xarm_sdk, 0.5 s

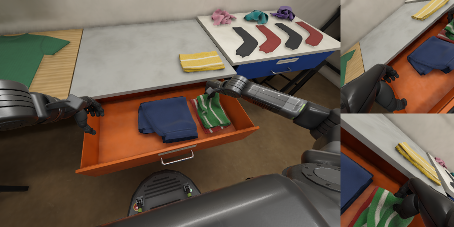R 515 -353 103, 6 2 -100, 100 0 6, 3, tips 9 32 124, 22 50 126, 2 51 128, -13 49 122, -28 49 109. L 377 167 264, -17 -9 -98, -97 19 15, 61, tips 15 -9 124, 21 -85 125, 4 -85 125, -12 -85 121, -28 -87 109. Base. Head -14 52. Camera 125 -19 650, 50 -15 -85, -24 -97 3
right.set_servo_cartesian([514.9, -352.7, 103.4, 176.3, -1.3, 90.1])
right.set_gripper_position(28)
right.move_thumb(9.1, 32.5, 123.7)
right.move_index(21.5, 50.0, 125.6)
right.move_middle(2.0, 51.3, 127.6)
right.move_ring(-12.9, 49.4, 122.3)
right.move_little(-27.9, 49.2, 109.3)
left.set_servo_cartesian([376.6, 167.1, 263.6, 171.5, -7.0, -100.2])
left.set_gripper_position(537)
left.move_thumb(15.0, -8.9, 124.1)
left.move_index(21.0, -84.5, 125.5)
left.move_middle(4.2, -84.7, 125.2)
left.move_ring(-12.4, -84.6, 121.2)
left.move_little(-27.5, -86.9, 109.2)
base.move(0.0, 0.0, 0.0)
head.move(-14.2, 51.5)

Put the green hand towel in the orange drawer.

right.set_servo_cartesian([529.2, -351.1, 73.1, 171.7, -1.3, 90.1])
right.set_gripper_position(0)
right.move_thumb(20.7, 73.1, 103.2)
right.move_index(18.0, 25.3, 112.9)
right.move_middle(5.5, 35.7, 118.9)
right.move_ring(-12.3, 47.6, 121.4)
right.move_little(-27.5, 49.8, 109.3)
left.set_gripper_position(535)
left.move_thumb(14.9, -8.9, 124.1)
left.move_middle(4.1, -84.5, 125.2)
base.move(0.1, 0.1, 0.0)
